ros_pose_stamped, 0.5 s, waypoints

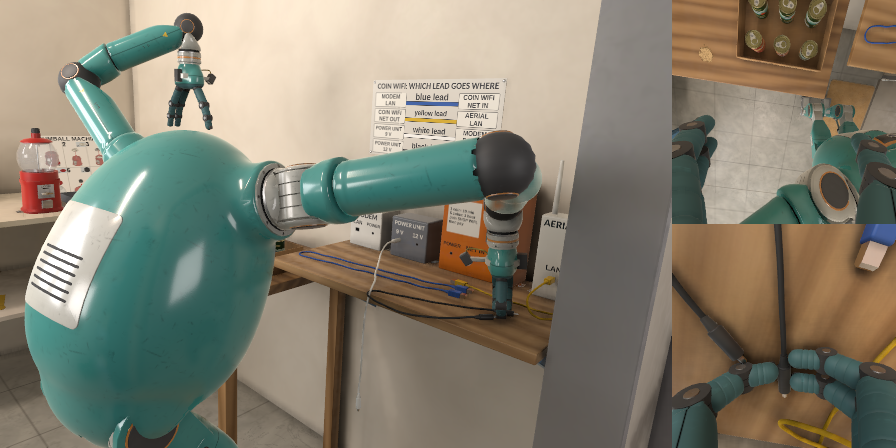R 423 -488 820, 6 -9 -99, 95 30 3, 9, tips 0 -14 130, 12 12 130, -12 12 131. L 276 333 1167, 0 0 -100, 0 -100 0, 126, tips 0 75 145, 12 -74 147, -12 -74 147. Base. Camera -534 -771 1209, 78 59 -22, 61 -79 4
right_pose: {position: {x: 0.4231, y: -0.4884, z: 0.8203}, orientation: {x: 0.590, y: 0.806, z: -0.016, w: 0.052}}
right_gripper: {position: 0.0086}
right_thumb: {thumb_x: 0.0000, thumb_y: -0.0136, thumb_z: 0.1298}
right_index: {index_x: 0.0115, index_y: 0.0119, index_z: 0.1304}
right_middle: {middle_x: -0.0115, middle_y: 0.0123, middle_z: 0.1306}
left_pose: {position: {x: 0.2758, y: 0.3332, z: 1.1668}, orientation: {x: -1.000, y: 0.000, z: 0.000, w: 0.000}}
left_gripper: {position: 0.1261}
left_thumb: {thumb_x: 0.0000, thumb_y: 0.0751, thumb_z: 0.1454}
left_index: {index_x: 0.0115, index_y: -0.0741, index_z: 0.1465}
left_middle: {middle_x: -0.0115, middle_y: -0.0741, middle_z: 0.1465}
base: {forward: 0.0000, left: 0.0000, turn_left: 0.000}

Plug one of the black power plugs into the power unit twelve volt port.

right_pose: {position: {x: 0.4232, y: -0.4886, z: 0.8201}, orientation: {x: 0.590, y: 0.805, z: -0.016, w: 0.052}}
right_gripper: {position: 0.0000}
right_thumb: {thumb_x: 0.0000, thumb_y: 0.0080, thumb_z: 0.1135}
right_index: {index_x: 0.0115, index_y: -0.0073, index_z: 0.1193}
right_middle: {middle_x: -0.0115, middle_y: -0.0069, middle_z: 0.1195}
left_pose: {position: {x: 0.2758, y: 0.3331, z: 1.1666}, orientation: {x: -1.000, y: 0.000, z: 0.000, w: 0.000}}
base: {forward: 0.0003, left: 0.0000, turn_left: 0.000}
